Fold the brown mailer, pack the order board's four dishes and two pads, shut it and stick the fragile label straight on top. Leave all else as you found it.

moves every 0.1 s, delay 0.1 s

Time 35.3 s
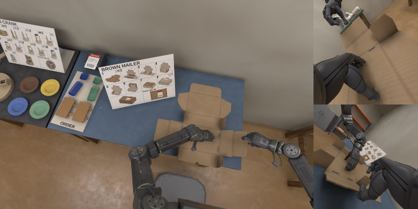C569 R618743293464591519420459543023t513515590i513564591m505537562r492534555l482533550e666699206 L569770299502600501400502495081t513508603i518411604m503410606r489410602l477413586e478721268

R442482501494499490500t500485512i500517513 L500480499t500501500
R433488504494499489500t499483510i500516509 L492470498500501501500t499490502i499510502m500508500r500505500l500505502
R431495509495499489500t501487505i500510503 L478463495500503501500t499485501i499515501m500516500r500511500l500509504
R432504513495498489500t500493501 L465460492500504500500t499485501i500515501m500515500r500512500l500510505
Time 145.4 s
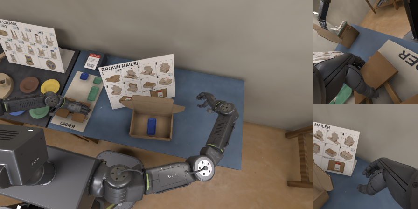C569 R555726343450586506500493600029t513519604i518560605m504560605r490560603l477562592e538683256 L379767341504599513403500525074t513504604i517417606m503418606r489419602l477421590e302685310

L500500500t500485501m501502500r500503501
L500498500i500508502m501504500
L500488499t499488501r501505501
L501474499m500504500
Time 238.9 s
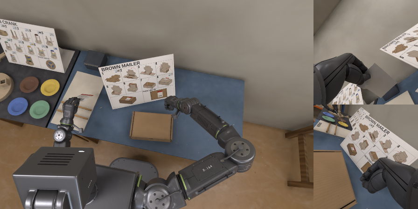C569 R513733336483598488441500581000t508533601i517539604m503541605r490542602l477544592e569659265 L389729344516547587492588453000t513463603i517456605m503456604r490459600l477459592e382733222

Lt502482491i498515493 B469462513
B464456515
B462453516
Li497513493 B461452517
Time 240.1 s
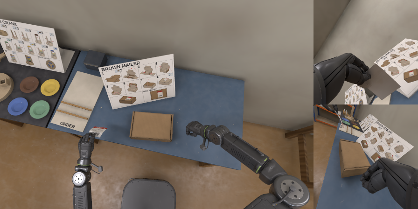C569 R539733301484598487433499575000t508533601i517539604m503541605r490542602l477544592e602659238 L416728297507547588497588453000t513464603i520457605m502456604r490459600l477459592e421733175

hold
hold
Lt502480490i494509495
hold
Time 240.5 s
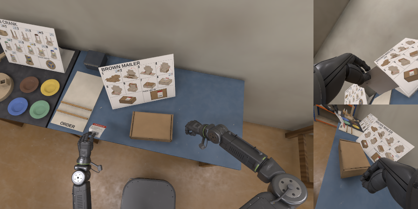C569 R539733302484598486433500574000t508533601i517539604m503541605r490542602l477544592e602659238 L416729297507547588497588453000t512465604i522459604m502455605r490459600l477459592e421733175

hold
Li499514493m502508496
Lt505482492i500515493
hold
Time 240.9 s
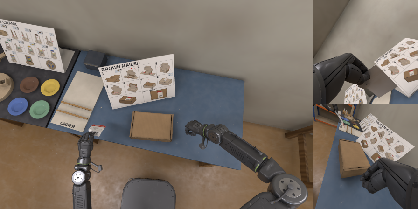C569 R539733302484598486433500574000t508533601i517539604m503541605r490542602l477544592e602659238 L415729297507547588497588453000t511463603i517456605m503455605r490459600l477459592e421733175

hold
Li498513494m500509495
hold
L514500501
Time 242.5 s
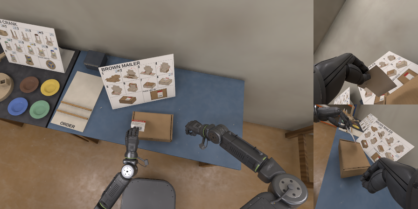C569 R539733302484598486433500574000t508533601i517539604m503541605r490542602l477544592e602659238 L475729305506547588497589454000t512464603i519457605m503455604r490459600l477459592e422739196

L547500503e515502538
L529500501e512500523
L514499500
hold
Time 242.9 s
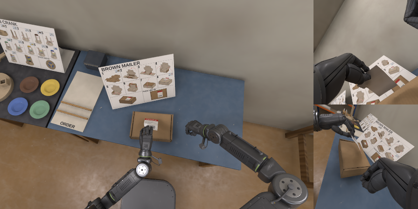C569 R539733302484598486433500574000t508533601i517539604m503541605r490542602l477544592e602659238 L490729306506547588497588454000t512465604i519458605m502456605r490459600l476460592e427740209

hold
hold
L499501501
L499507506
R496500501 L499515511
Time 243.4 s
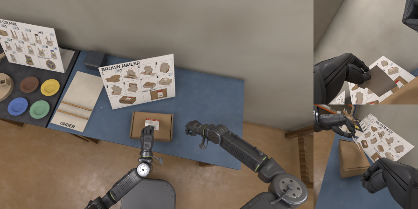C569 R539733302484598486433500574000t508533601i517539604m503541605r490542602l477544592e602659238 L491729307507547588497588453000t512465604i519458605m502456605r490459600l476460592e428740210

R483504512503499497500e488500519 L499522512499500500500
R467509525505497494500e475502537 L499527509
R455512536507496492500e463502549 L498528501497499500500
R449513540508496491500 L498528494496500500500
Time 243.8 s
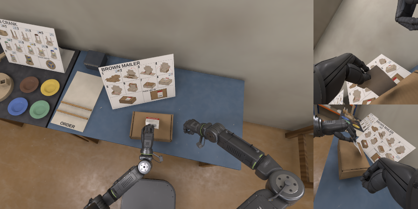C569 R535735305487598488432500574000t508533601i517539604m503541605r490542602l477544592e599659242 L491735310506547588497588453000t512465604i519458605m502456605r490459600l476460592e428740212

R447514541509496491500 L498527488493500501500
R449513539509496492500 L498526486491500501500i497514492
R463509528507497494500 L499518489t505479489
R478504515505499497500
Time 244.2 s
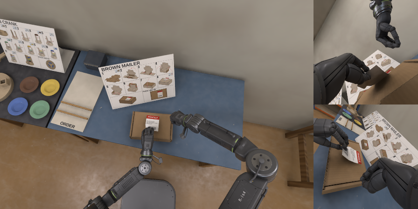C569 R520740318497600496429501570000t508533601i517539604m503541605r490542602l477544592e584660259 L490744308506553585496585447000t512465604i519458605m502456605r490459600l476460592e428740210

hold
L500501498
hold
hold
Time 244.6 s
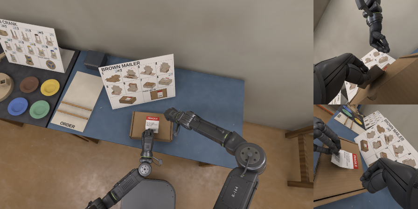C569 R514741323500600500428500570000t508533601i517539604m503541605r490542602l477544592e579660262 L490747306506556583496583445000t512464603i517457605m502456605r490459600l476460592e428740209

R482502501e486500509
R465505503e472501517
R451508505 Lt505480491i499515493m502508495
R448511505
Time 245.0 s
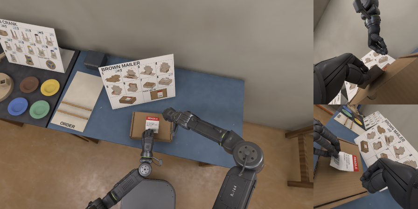C569 R510742323500600500428500570000t508533601i517539604m503541605r490542602l477544592e575660265 L490747306506556583496583445000t512464603i517457605m502456605r490459600l476460592e428740209

R453519504
R462527503
R476527501
R487520500
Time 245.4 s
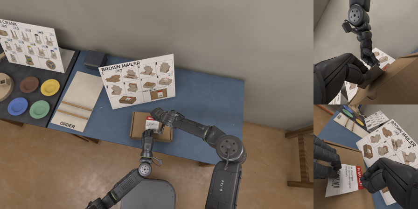C569 R495747325500600499428500570000t508533601i517539604m503541605r490542602l477544592e563665270 L490747306506556583496583444000t512464604i517457605m502457604r490459600l476460592e428740209

R495511499
R499505499 Lt504484493i500511495m501506497
Lt501494498i500504499m501502499
L500499500t500501500i499499500m500499500l500499500
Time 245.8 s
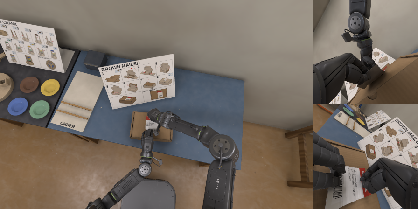C569 R492752325500600500428500570000t508532601i517539604m503540604r490542602l477544592e560669271 L490747306506556583496583445000t512465604i517457605m502457604r490459600l476460592e428740209

Lt500501500i499499500m500499500r500498500l500498500
Lt500502500i500498500m500498500r500497500l500497500
Lt500502500i500497500m500498500r500496500l500497500
Lt500506500i500494500m500494500r500495500l499494500
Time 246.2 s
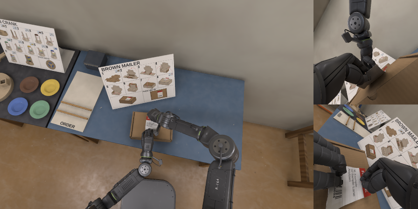C569 R492752325500600500428500570000t509532602i517539604m503539604r490542602l477544592e560669271 L490747306506556583496583445000t512466604i517455605m502455605r490458600l476458592e428740209

L499499499t501514500i500488500m500489500r500488501l499484500
Lt501516500i500489500m500490500r500490501l500486500
Lt501515500m501492501r499489502
Lt501510499l501495500
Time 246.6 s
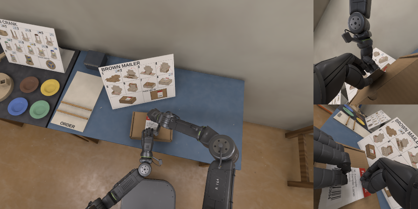C569 R492752325500600500428500570000t509532602i517539604m503539604r490542602l477544592e560669271 L490747306506556583496583445021t512478604i517445605m502445605r490448601l475445592e428740209

Rt500501500 Li501499500l501497500
Lt500503500
Lt500500501
L500499499t500494501
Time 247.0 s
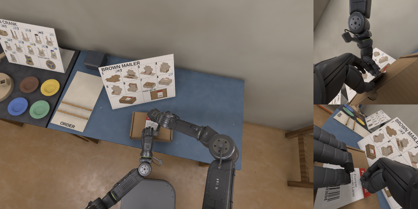C569 R492752325500600500428500570000t509532602i517538604m503539604r490542602l477544592e560669271 L490747306506556583496583445033t513487603i518442605m503441606r489441602l477440592e428740209

Rm500501501 L500499500t500493501
L500498498
L499498489
L498497478
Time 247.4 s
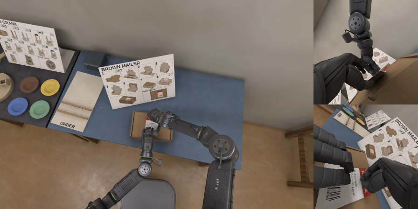C569 R492752325500600500428500570000t509532602i517539604m503539604r490542602l477544592e560669271 L490746306506556583496583445027t513481605i518442605m503441606r489441602l477439592e428740208

L497497470
R500501497 L494496467499500500500t499502500i500497500m500498500r500497500l500497500
R500495489 L479492470498500500500t499508500i500491500m500492500r500491500l500492500e476496476
R499490479 L462488474496500500500t499513500i500486500m500487500r500488500l500487500e463493475
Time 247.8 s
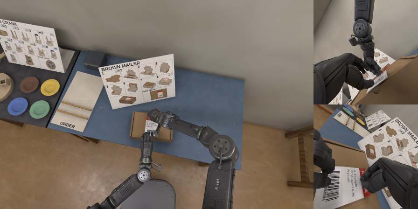C569 R492752325500600500428500570000t509532602i517539604m503540604r490542602l477544592e560669271 L489746298506556583496583444027t513481605i518441605m503441606r489441602l477439592e426740202

R498491473 L448485477495500500500t500517500i500483500m500483500r500486500l500487499
R497497472 L441483479494500501500t500518500i500483500m500482500r500483500l500487497
R498505479 L438482483494500501500t500518498i500483499m500482499r500481500l500488495
R499510488e501507499 L437481488493499501500l500489495
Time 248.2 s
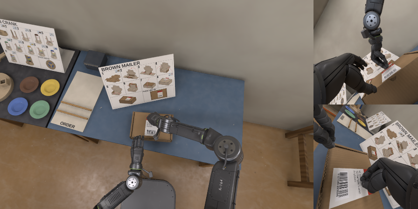C569 R491750318500600500428500570000t509532602i517539604m503541605r490542602l477544592e564668270 L475742290506560579496580440063t512498605i518422606m503423606r489424603l477423591e412737194

R500509495 L437481494493499501500
R500504497 L437480498493499501500
R500495490 L437480502494500501500
R499489481 L441480503494500501500
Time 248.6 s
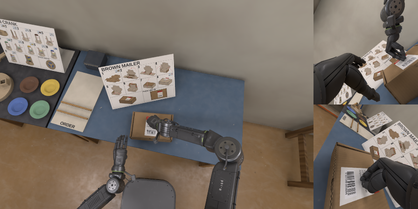C569 R491752316500600500428500570000t509532602i517539604m503540605r490542602l477544592e565670269 L455736287506567574495574433081t512510603i518411604m503411605r489411603l477413586e393728189

R498490474 L458485503
R498497473 L477490501
R500506480
R500510488 L498498500
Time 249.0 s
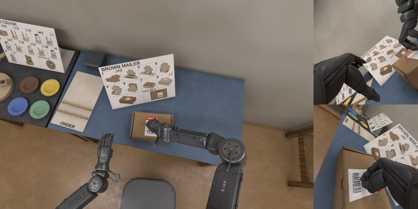C569 R490750309500600500428500570000t509532602i517539604m503541605r490542602l477544592e569670268 L440731287506571570495571429081t512510603i518411604m503411605r489411603l477412586e378716191

R501509495
R500503498
R500490499
R503477498i500501500e504481500
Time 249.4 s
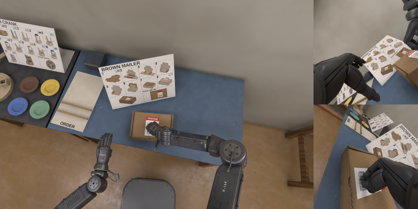C569 R490752307500600500428500570000t509532602i517539604m503541605r490542602l477544592e569673267 L439731288505571570495571429081t512510603i518411604m503411605r489411603l477412586e377716191

R518464498t500490503i501512504m500511503r499511503l497510502e517467494
R535457497t500474504i502529505m498532504r499532504l496529500
R551458495t501461501i500544501m500542501r499543500l499539495
R561463493t502468498r501534497l502532492
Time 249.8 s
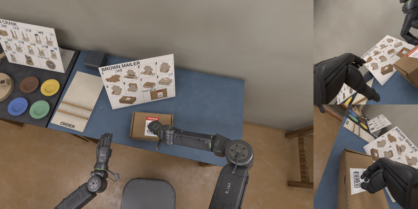C569 R495743306500600500428500570017t508523605i518552608m503553608r489554606l474555594e574665265 L439731288505571571495571429081t512510603i518411604m503411605r489411603l477412586e377716191

R567471491t502480497i499523496
R570477489m501509497r501508498e549485453
R571481489t501496499i500506498l501503499e548497448
R572483488e544501445
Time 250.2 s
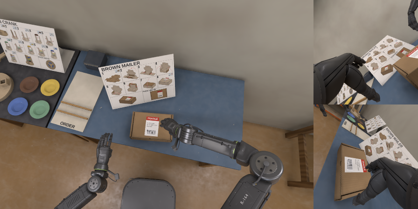C569 R515733304499600501428499570081t510491603i518587605m503586607r489588603l476586586e589655253 L439731288505571571495571430081t512510603i518411604m503411605r489411603l477412586e377716191

R572483488t501499500e538503445
R568484489t501500500m500501500
R549488492
R528494495t501501500
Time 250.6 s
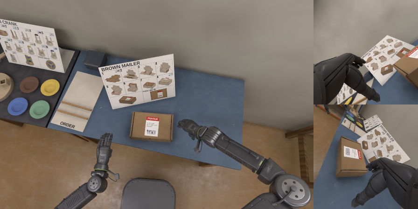C569 R538727301499600500428499570081t511489603i518589604m503589605r490590602l477588586e603656236 L439731288505571571495571430081t512510603i518411604m503411605r489411603l477412586e377716191

hold
hold
hold
hold
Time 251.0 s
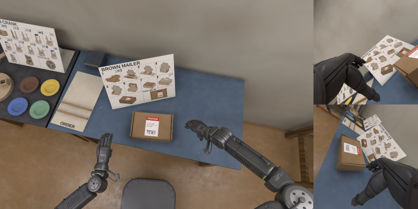C569 R545726300499600500428500570081t512490603i518589604m503590605r490590602l477588586e606657230 L439731288505571571495571429081t512510603i518411604m503411605r489411603l477412586e377716191

hold
hold
hold
R499499499
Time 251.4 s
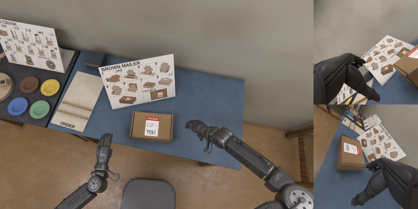C569 R545726300500600500428500570081t513490603i518589604m503590605r490590602l477588586e606657230 L439731288505571571495571429081t512510603i518411604m503411605r489411603l477412586e377716191

hold
hold
hold
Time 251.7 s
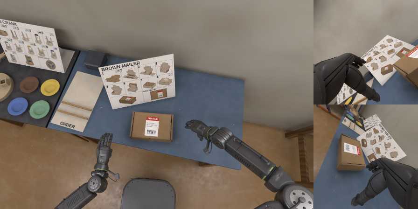C569 R545726300500600500428500570081t513490603i518589604m503590605r490590602l477588586e606657230 L439731288505571571495571429081t512510603i518411604m503411605r489411603l477412586e377716191

hold
hold
hold
hold
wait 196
done
